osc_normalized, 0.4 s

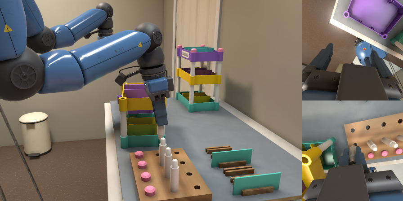R 467 -115 138, 16 -5 -99, -29 -96 0, 18. L 487 412 217, 0 0 -100, 0 -100 0, 94. Base. Camera 138 -688 394, 44 85 -29, 89 -46 0

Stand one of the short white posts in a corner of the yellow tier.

[0.350, 0.241, 0.388, 0.000, 0.000, 0.000, 1.00, 0.000, 0.000, 0.000, 0.000, 0.000, 0.000, -1.00, 0.000, 0.000, 0.000]
